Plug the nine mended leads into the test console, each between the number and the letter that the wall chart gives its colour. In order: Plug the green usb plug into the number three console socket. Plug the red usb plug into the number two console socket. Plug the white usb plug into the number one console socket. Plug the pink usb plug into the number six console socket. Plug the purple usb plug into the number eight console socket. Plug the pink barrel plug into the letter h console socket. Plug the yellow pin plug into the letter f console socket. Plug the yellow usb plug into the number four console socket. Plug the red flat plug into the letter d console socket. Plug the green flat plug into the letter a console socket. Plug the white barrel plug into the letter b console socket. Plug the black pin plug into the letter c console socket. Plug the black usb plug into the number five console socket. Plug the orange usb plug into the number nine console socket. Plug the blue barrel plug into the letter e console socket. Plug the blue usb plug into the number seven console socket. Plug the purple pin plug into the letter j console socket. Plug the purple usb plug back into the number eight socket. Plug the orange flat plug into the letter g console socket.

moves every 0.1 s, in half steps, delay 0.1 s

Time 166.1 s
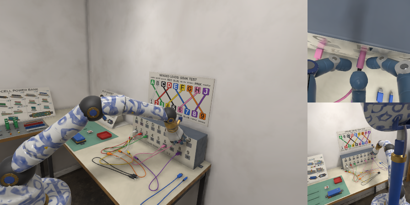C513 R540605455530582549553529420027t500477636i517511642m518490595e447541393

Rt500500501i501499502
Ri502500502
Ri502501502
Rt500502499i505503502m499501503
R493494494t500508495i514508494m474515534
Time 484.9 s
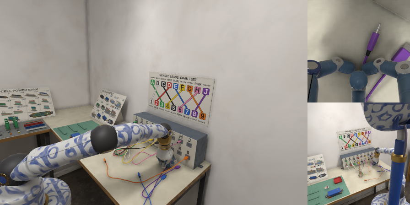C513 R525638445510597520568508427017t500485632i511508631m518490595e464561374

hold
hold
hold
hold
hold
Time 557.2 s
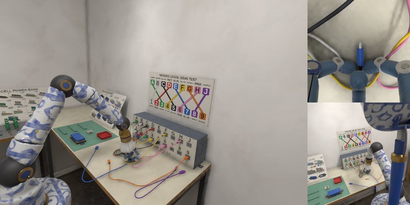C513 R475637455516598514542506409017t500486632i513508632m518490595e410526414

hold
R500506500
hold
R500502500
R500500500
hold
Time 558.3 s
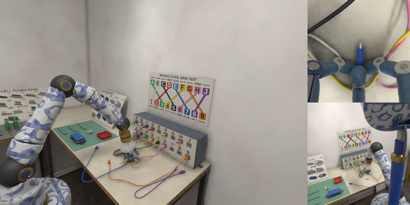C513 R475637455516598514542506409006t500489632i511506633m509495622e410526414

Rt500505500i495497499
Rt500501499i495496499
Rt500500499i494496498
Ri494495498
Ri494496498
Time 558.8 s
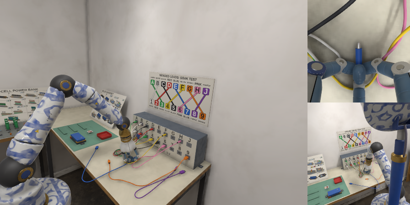C513 R476637455516598514542506409004t500489634i509506634m508495624e410526414

Rt500504498i495496496m495503507
Rt500506497i494496495m496502506
hold
Rt500505497
R500506500
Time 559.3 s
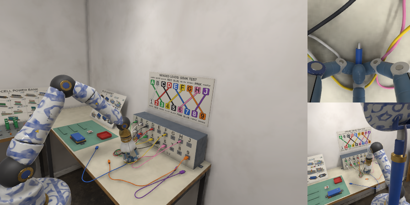C513 R476637455516598514542506409004t500490633i508506634m509495623e410526414

hold
Ri494495495
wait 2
Rm506496492
hold
Rm506496492
R500504500i496496497m505497492
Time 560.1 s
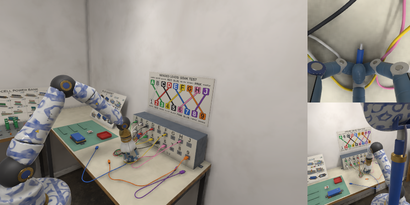C513 R476637455516598514542506409006t500490632i506505633m513492617e410526415

Rm505497491
Rm504498492
Rm502499493
hold
Ri497495498m500500496
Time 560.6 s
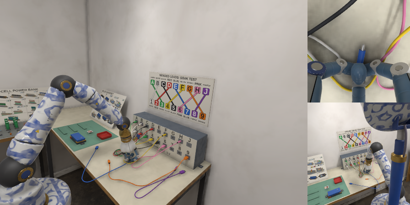C513 R476637455516598514542506409010t500491632i506506632m519489606e410526415

Rm500500496
Rm500500496
Ri498496498m500500496
R500500500m500500496
R500484500m500500496
R500462500m500500496
R500436500m499500497
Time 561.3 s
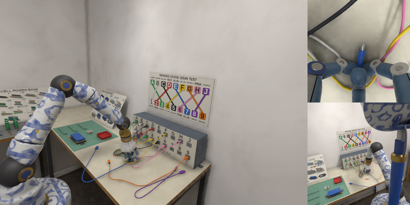C513 R475635455516598514542506409010t500491633i506506633m518489598e408524413

R502422499
R512414508504498499500m500500499
R527414520509498497500
R545422530516496492500
R559434538523494487500
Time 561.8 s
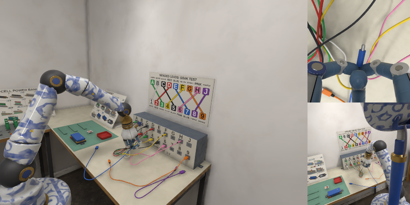C513 R479614458518597519543510410010t500491633i506506633m518489596e405520406

R567444543529492485500
R571458548531492486500
R572488554526494488500
R568518558516496492500
R552530549509498495500
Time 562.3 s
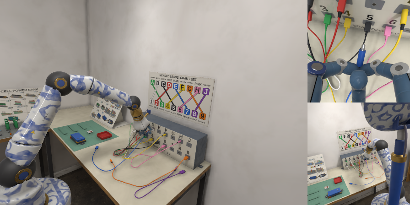C513 R498604471526587541550524417010t500491633i506506633m518489596e416525409

R537530535507500497500
R524522523
R516516515
R508508510
R504506505
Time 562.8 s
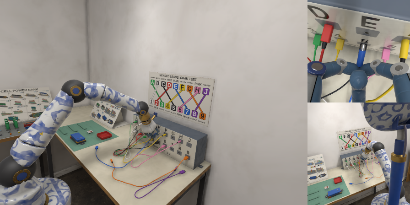C513 R506610479527586544551526418010t500491633i506506633m518489596e422530414

hold
hold
hold
R506506504
R512510508
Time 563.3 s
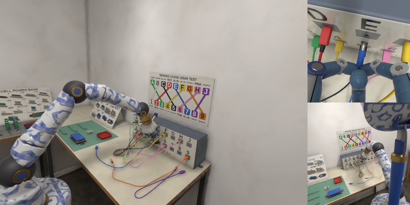C513 R507610480527585545551526418010t500491633i506506633m518489596e422531414

R512510508
R507502506
R504498505
R504498505
R506496504
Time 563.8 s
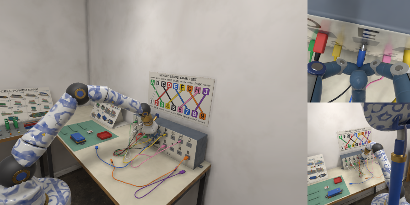C513 R509611482527585544551526418010t500491633i506506633m518489596e424533416

R503494503
R503492501
R501490502
R501488502501500497500
R501486502503500497500
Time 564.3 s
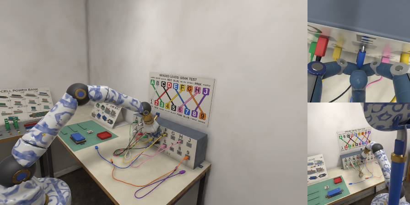C513 R509610482528585545551526418010t500491633i505506633m518489596e424533416

R503484501505500496500
R504484500506500498500
R504482500506500498500
R505484502505500496500i500495499
R506488504t500502499
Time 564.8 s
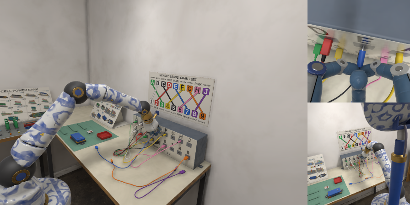C513 R509606482530583548552528419010t500491633i505507632m518489596e423531413

Ri499495499
R503496503502500499500
hold
R504498505
hold
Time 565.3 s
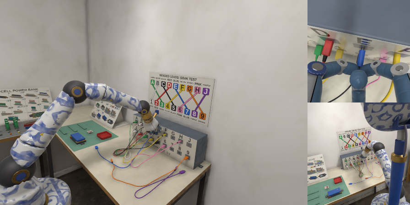C513 R509605482530582549552528420010t500491633i506507632m518489596e423531413

R507498508
R511496513
R514496514
R513498512
R512496510
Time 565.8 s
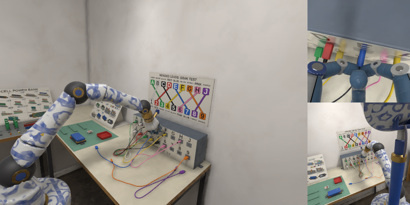C513 R510605483530582549553528420010t500491632i506507632m518489596e424532414

R515498511
R515500511t500501500
hold
R509502507
R506502504
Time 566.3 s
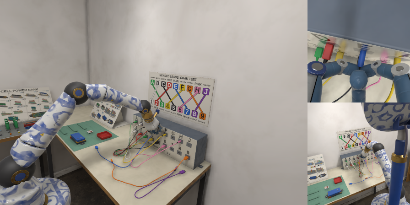C513 R510605483530582549553529420010t500491632i505507632m518489596e424532414

R503502503
hold
hold
Rt500493500i508505505
Ri509504505
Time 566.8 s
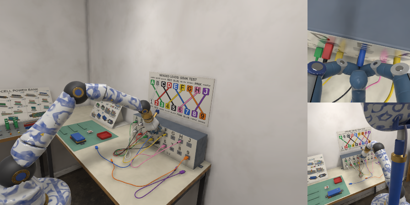C513 R510605483530582549552529420011t500490632i506507632m518489596e423531414

Ri510502505
Rt500492502i511502505
Rt500491503i504500503
R500500500t500492504i499499502
Rt500496503i496498501
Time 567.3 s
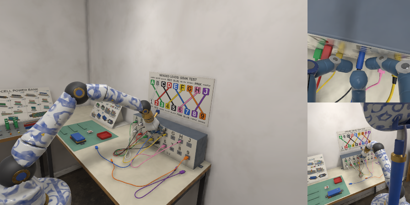C513 R510605484530582549552529420026t500478634i517510640m518489596e424532414

Rt500499502i497499501
Rt500500502i499500502
Ri500500502
Ri501500502
Ri502501502
R497498499t500512495i495497491m490506519
R487492488t500510495i496498490m475515534
R474484476i497498491
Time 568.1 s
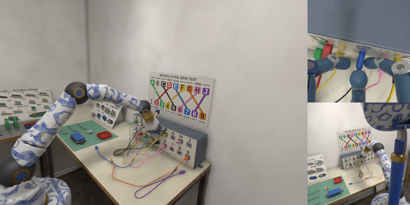C513 R510605483530582549552529420017t500482635i513508639m515492605e423531413

R453476466498494501500i499499495m479512519
R435476462494486502500i500500498m487507509
R419484466491478505500i500499500
R409494474489474506500i500500501
R405508484487470505500
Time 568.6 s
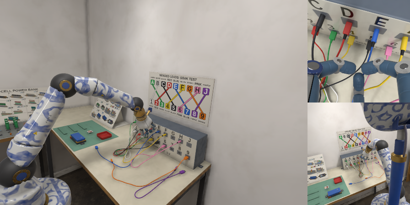C513 R494600475523584549561527425010t500486633i512507632m489506632e412521403

R401520492484468504500
R404528500484466504500
R403534504484466504500
R406538505486468503500
R407538507486468503500
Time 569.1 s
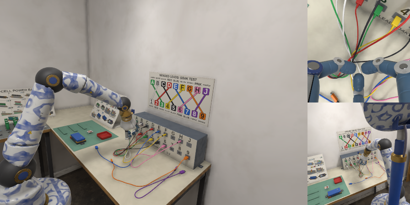C513 R467607473508590543580520443011t500486633i512507633m488507633e405517399

R407538507485466501500
R405538508485466499500
R406536505485468499500
R407536507487468499500
R407538507487468499500
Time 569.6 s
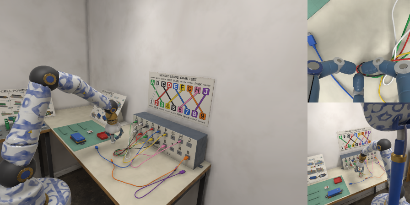C513 R442618475497595531594513468011t500486633i512507633m488507633e400517400

R407538507486468497500
R423530505490472497500
R440522505493480498500
R461514504495486498500
R474510503496490500500
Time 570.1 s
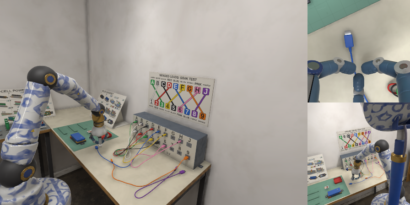C513 R421626476494598521599509490011t500486633i512507633m488507633e396517404

R487506500498496501500
hold
hold
hold
Rm507496501
Rm512493490
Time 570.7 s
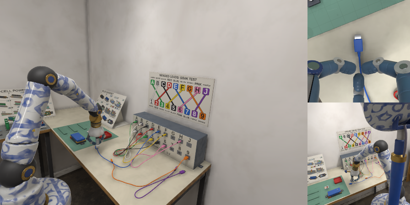C513 R419627476493598520599508493011t500486633i512507633m488507633e396517404

Rm512493489
Rm512493489
Rm510494488
Rm510495487
Rm509495487
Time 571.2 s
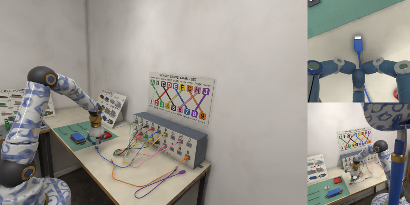C513 R419627476493598520599508493006t500486633i512507633m505497618e396517404

Rm508496486
Rm506496486
Rm506496487
hold
hold
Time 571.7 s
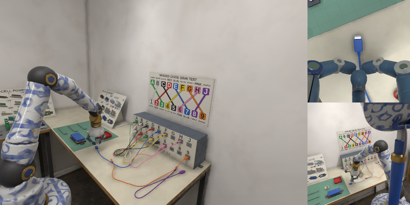C513 R419627476493598520599508493014t500487632i512507633m516491598e396517404

R498520505500492500500
R497540510500488500500e506514532
R498542507500490500500
R499530503
R502520499
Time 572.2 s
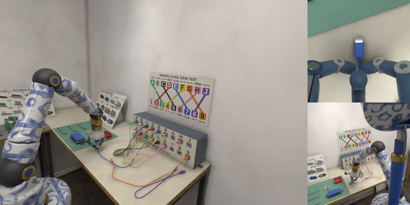C513 R418634478492598519600508500016t500487632i512507633m518489596e397520410

R500514500
R499508503
R498504505
R496502508
R496500506
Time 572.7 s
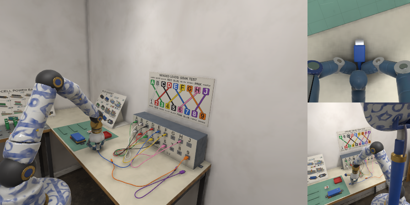C513 R418637479492598519600508499016t500487632i512507633m518489596e398521412

R497504503
R498506501
R500506500
hold
hold
R500502500t500504501i496498501m479513537
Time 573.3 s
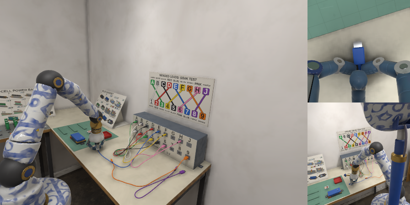C513 R418637479492598520600508500015t500487632i511507632m518489596e398521412

R500500500
R501500502t500504501i501500501
R499502503t500505500i502501500
Rt500506499
Rt500502499i497496498m491503509
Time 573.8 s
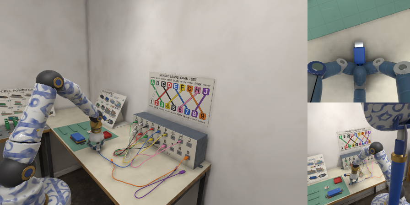C513 R417637480492598519600508500004t500492633i512509634m507499623e397521412

R501504502t500505496i490493494m495500506
Rt500508493i485490489m499498502
R501504502t500510492i485490488m501497501
Rt500509493i489491490m500498502
Rt500507495i492492493m498499505
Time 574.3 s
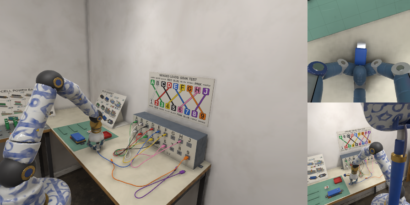C513 R417637480492598519600508500002t500492632i507507632m509496621e397522413

Rm505496492
Rt500506496
Rm505496492
Rm505497491
Rm504497491
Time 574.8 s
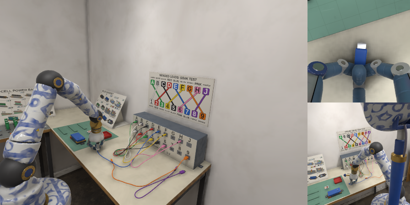C513 R417637480492598519600508500006t500492632i506506632m514492613e397522413

Rm504497491
Rm503498492
Ri493493494m502499494
hold
hold
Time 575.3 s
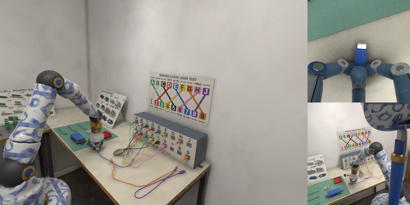C513 R417637480492598519600508500009t500493632i506507632m519489601e397522413

R502500499
R502498499
R502494499
R500492500
R500494500
hold
